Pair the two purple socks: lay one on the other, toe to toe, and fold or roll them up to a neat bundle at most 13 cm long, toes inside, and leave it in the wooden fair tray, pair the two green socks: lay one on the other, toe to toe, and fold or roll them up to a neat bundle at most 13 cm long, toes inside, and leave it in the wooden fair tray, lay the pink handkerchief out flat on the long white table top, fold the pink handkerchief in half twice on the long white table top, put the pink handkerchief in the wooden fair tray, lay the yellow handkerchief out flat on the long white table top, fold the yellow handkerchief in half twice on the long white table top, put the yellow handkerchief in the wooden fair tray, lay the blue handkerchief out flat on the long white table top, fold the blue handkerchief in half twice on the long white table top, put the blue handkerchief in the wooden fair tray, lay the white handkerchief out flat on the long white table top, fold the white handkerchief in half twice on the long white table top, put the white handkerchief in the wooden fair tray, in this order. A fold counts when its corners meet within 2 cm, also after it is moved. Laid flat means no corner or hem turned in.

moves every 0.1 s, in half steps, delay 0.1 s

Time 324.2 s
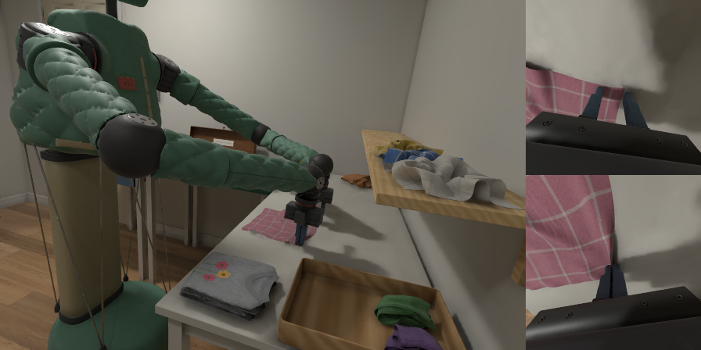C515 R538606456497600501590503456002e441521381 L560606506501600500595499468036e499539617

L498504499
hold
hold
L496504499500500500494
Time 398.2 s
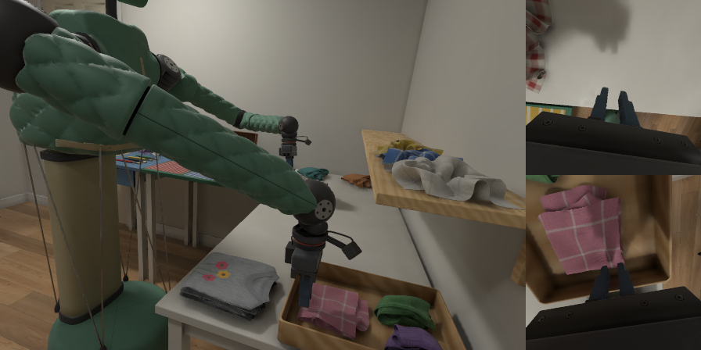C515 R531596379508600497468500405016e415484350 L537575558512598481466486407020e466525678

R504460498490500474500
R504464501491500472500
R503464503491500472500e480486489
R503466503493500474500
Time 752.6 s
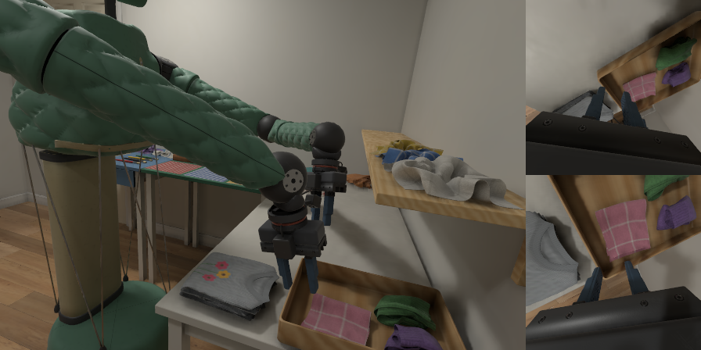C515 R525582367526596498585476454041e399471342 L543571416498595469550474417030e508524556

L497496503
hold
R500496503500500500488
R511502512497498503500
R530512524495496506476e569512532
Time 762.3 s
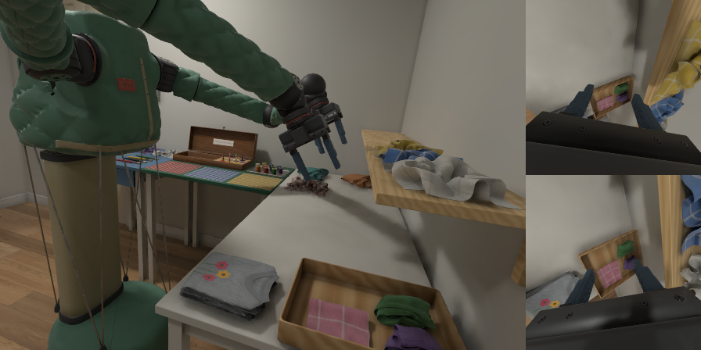C515 R542535421551584480577446466068e420449357 L561527475535583457569446452069e510512617

R531446564495500493500e556476548 L527458540496490492500
R529446559495500493500 L528460538497488495500
R534448556 L530462532498490496500
R541452548497500497500 L536466529499492494500
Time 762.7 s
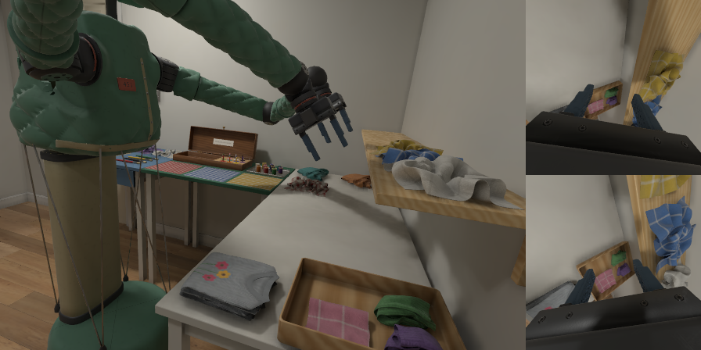C515 R548525432554581478575442468068e427444364 L566520482542581458570442458069e509510622

R554452541498500496500 L545468524501492496500
R562452537 L551468520501490496500
R566454533500500497500e554494557 L554470516501490496500
R563458527498500496500e550494556 L552472511501492496500
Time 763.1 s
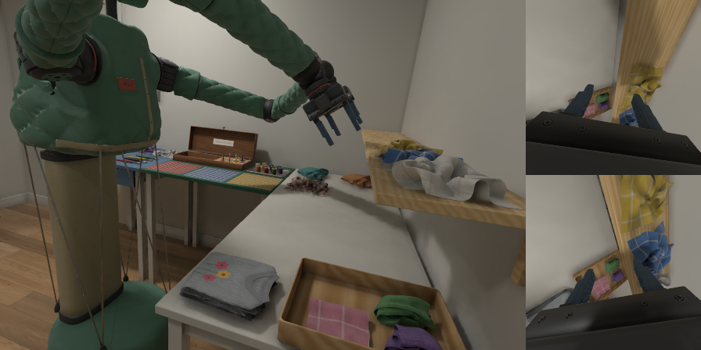C515 R561515442555580477574440469068e438439375 L577513488547579462571440463069e510506622

R540472517 L533482506
hold
L496494499
hold
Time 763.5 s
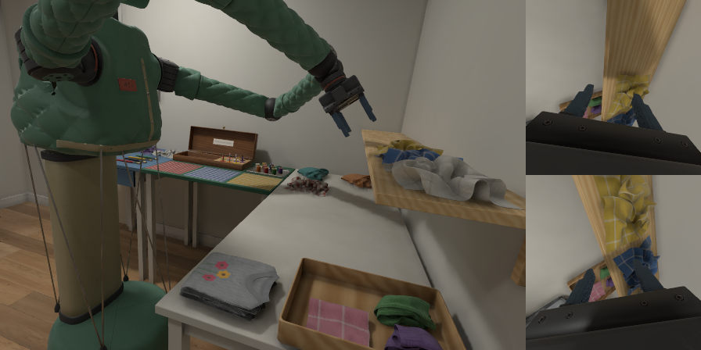C515 R569511446556579476573439469068e441438379 L583511489549579463571439465069e510505621

R496496499
hold
R498498499 L498498499
L498498496
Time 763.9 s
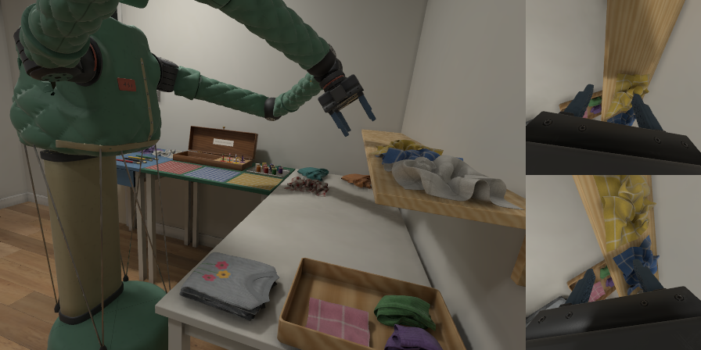C515 R568510446557579476573438469068e441438380 L583511489550579463571439465069e510505622

hold
hold
hold
R496498499 L496496499
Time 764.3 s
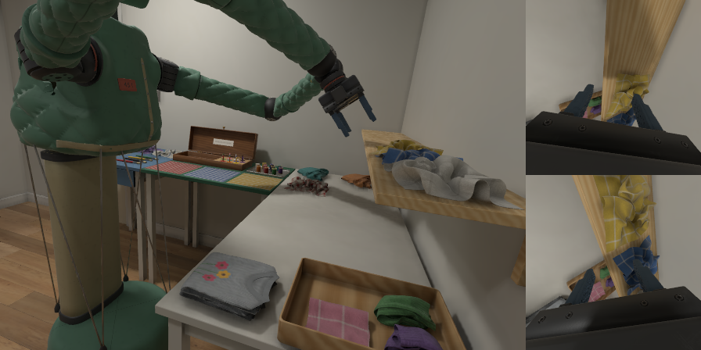C515 R568511445557579476573438469068e441438379 L583511489550579463571439465069e510505621

R507514501500498497503 L503514493501494496510
R529544505496496492500e535536520 L516548477503486487500e503522464
R541562507494494488503e543546527 L526568467504480483519e505530450
R539558506496494486500e538546526 L529564470504476483500e504532447
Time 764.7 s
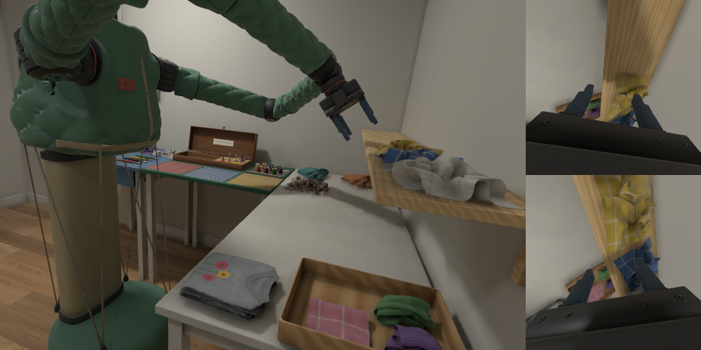C515 R572517446560576476571435472073e445442382 L585517486556576467569435469085e511508617

R527546504496496489500e531548519 L526550477504480485500
R514528501498498493500e523536516 L521528484502490491500
R506518502 L518518491499498494500
R506514502500500497500 L515516491
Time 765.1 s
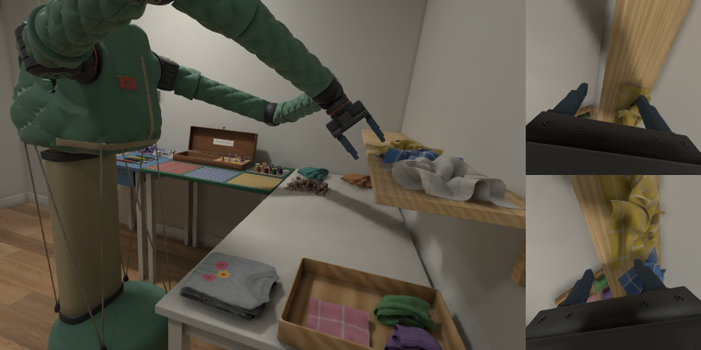C515 R579526447565572476567430475073e448447384 L592527482565572476567430475088e511512612

R506512502 L513514493500500497503
R504514498500500497500 L511514493
R503512497 L507514495
R500512497 L503512497
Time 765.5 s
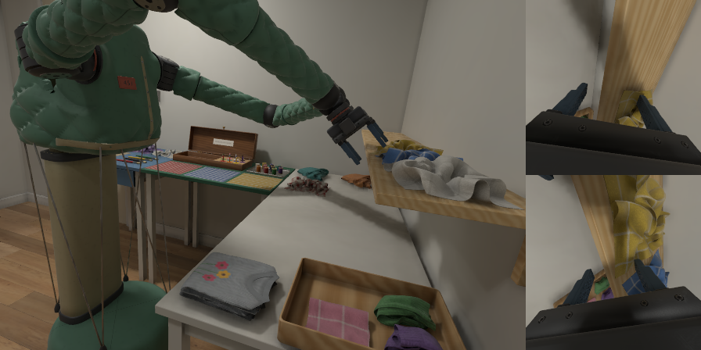C515 R580530447566571475566429475073e450450384 L595531481566570475566429475091e511513610

R496510499 L497508500
R496508499 L494508501
R496504499 L496504499
hold
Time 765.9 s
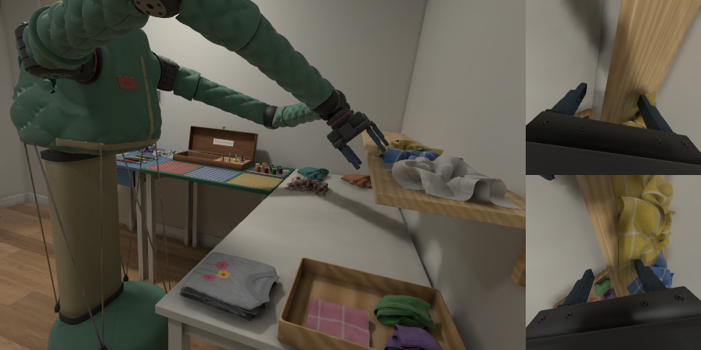C515 R580532447566571475566429475073e450451384 L595533481567570475566429475091e510514610

L498498499
hold
hold
hold
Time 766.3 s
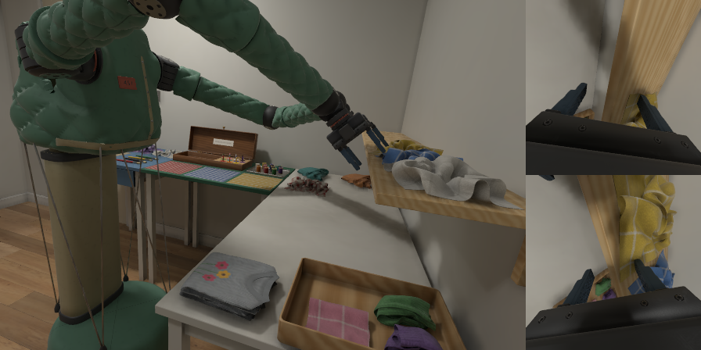C515 R580533447566571475566429475073e450451384 L595534481567570475566429475091e510515610

hold
L496494499
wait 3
R497498497
L496500499
R496500499
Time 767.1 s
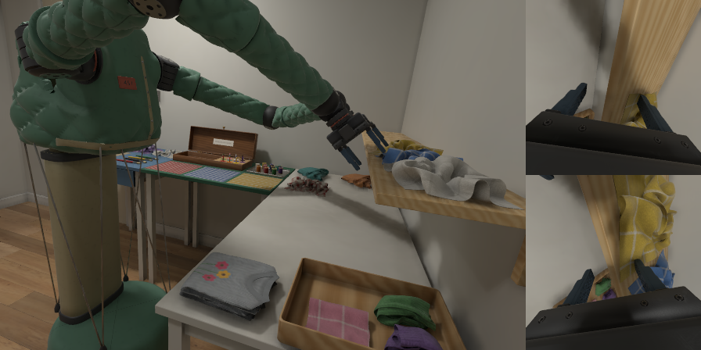C515 R580533447566571475566429475073e450451384 L595534481567570475566429475091e510515610

R496502499 L497502500
L498500499
R497500497 L498502499
hold
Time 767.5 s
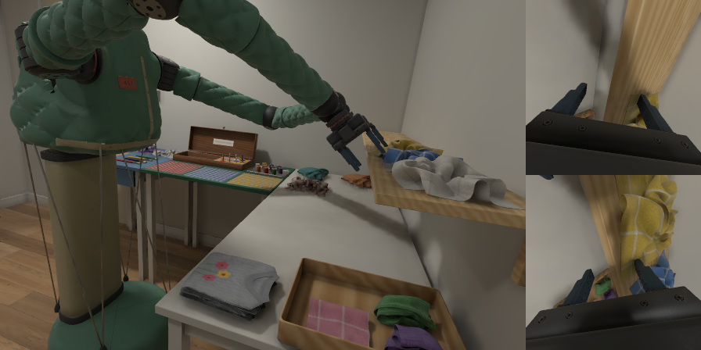C515 R580533447566571475566429475073e450452384 L595535481567570475566429475091e510515610

R496500499
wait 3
L496500499
R498502499
hold
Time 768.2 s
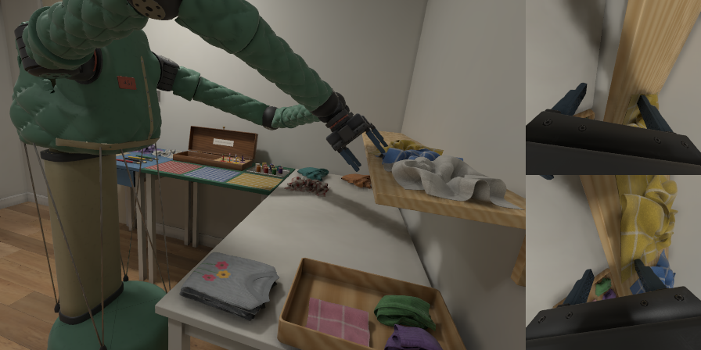C515 R580533447567570475566429475073e450452384 L595535481567570475566429475091e510515610

R497500500 L498500499
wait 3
R494500501 L493500502
R489500501 L488500506
R486500502 L483500512
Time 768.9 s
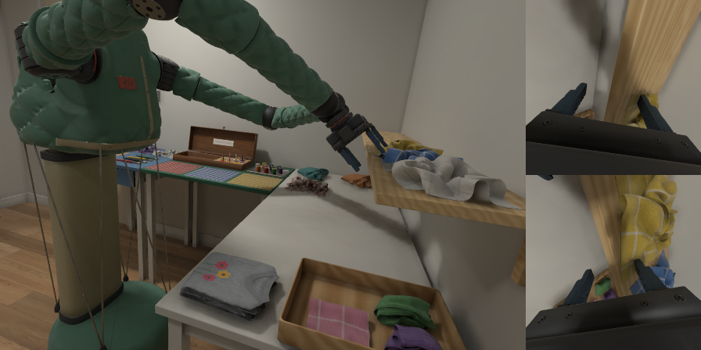C515 R580533447567570475566429475073e450452384 L595535481567570475565429475091e510516610

R485500503 L480500512
R486500504 L480500512
R486500504 L480500512
R486500504 L480500512
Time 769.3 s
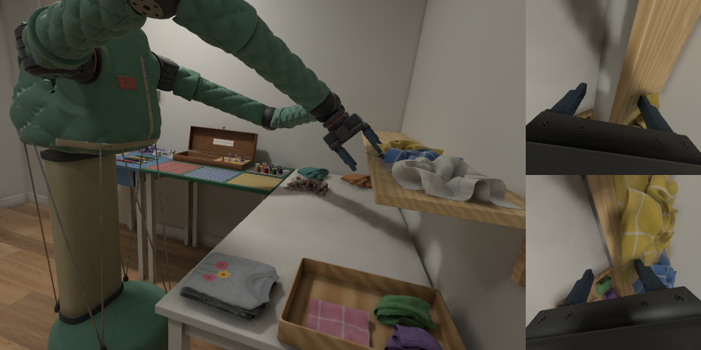C515 R578533447567570475566429475073e449452383 L592535483567570475565428475091e509516613

R485500503 L480500512
R485500503 L482500513
R485500506 L480500512
R485500506 L480500512
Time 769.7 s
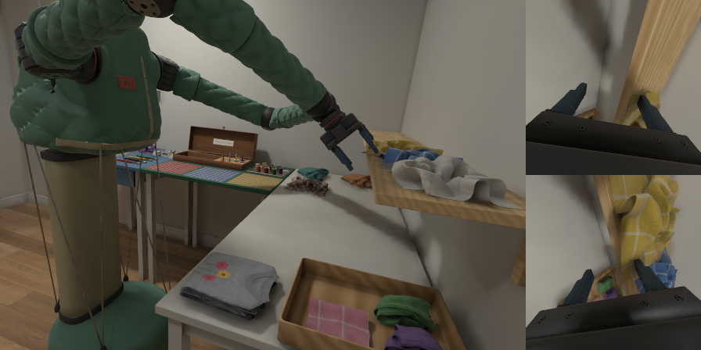C515 R575533448567570475566429475073e449452382 L588535486567570475565428475091e508517617

R486500504 L480500512
R487502503 L484500510
hold
hold
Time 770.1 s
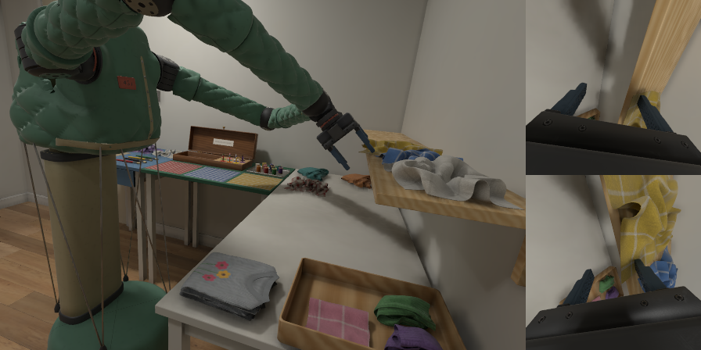C515 R573533449567570475566429475073e448451382 L585535489567570475565428475091e507517620

hold
R498496499500500503496 L498494499502500501492
R498492499499500502493 L500488497500500500485
R501488498500500500500 L504482495
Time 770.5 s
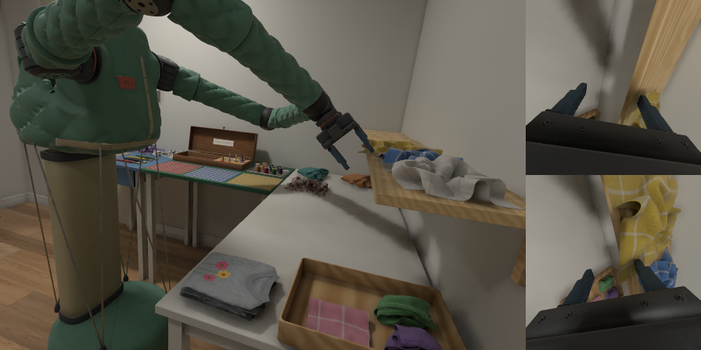C515 R573533449567570475566429476066e448451382 L585535489567570475565428475087e507517620

R501490498500500500493 L504480495500500500479
R505486497 L508484493
R509488495500500500494 L512486492500500500490
R515488491 L519484489
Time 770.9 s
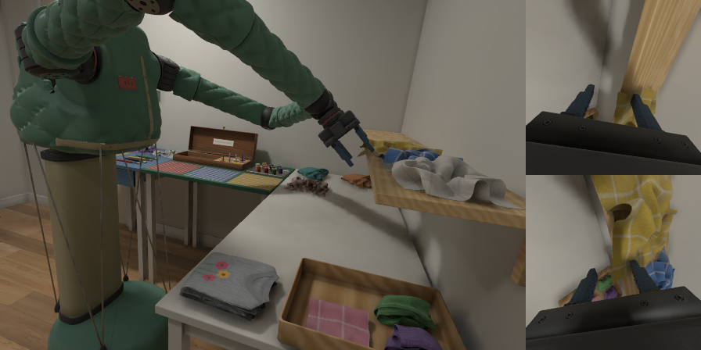C515 R575531449566570475566429476053e448451382 L587532488567570475565428475057e507516619

R516490490501500498493 L519486489500500500490
R513490493 L516486490
R509490495500500500485 L509486492500500500485
R501488498 L501486496
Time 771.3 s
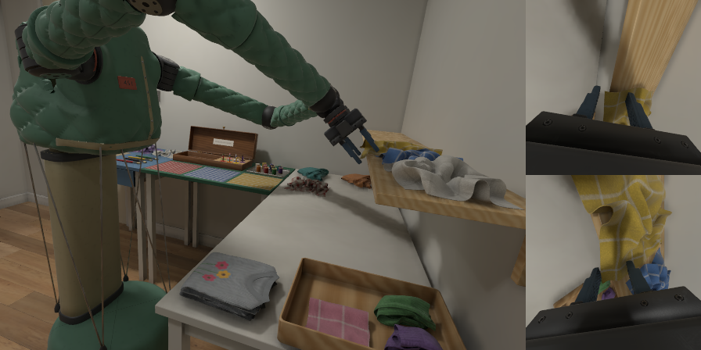C515 R579530447567570475566429475031e449451383 L592530486567570475565429475031e509515615

R492488501500500500490 L494486501500500500490e504494488
R487488503500500500490 L487488503500500500485
R486488502500500500490 L487488503500500500490
R486490502500500500490 L487492503500500500492
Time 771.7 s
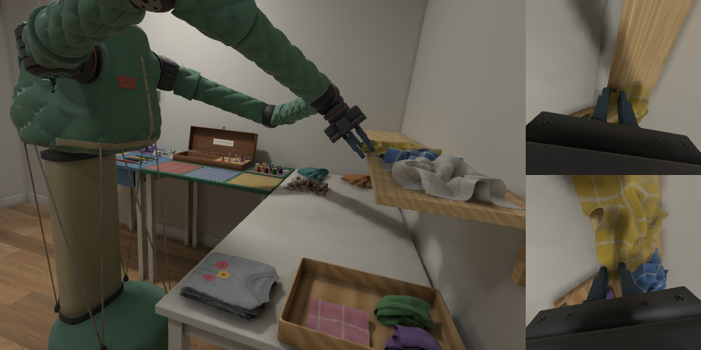C515 R577528448567570475566429476011e448449383 L590528486567570475566429476012e509513616

R486492502500500500494 L487492503501500498494
R487494503500500500494 L489494501
R490496502 L489496501
hold
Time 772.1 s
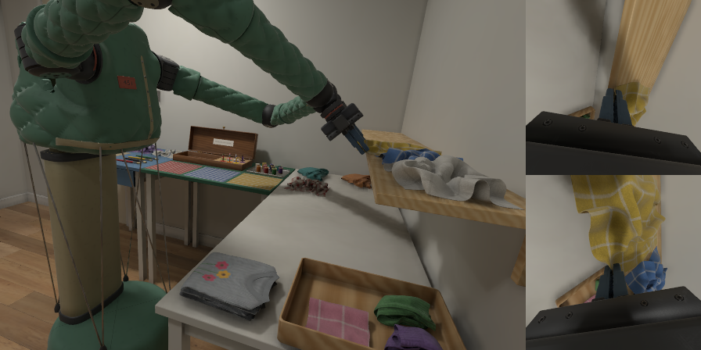C515 R575527448567570475566429476003e448448382 L589527487567570475565428475003e509513617

hold
hold
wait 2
R494490501501500498500 L496490505
R492482504 L497484510
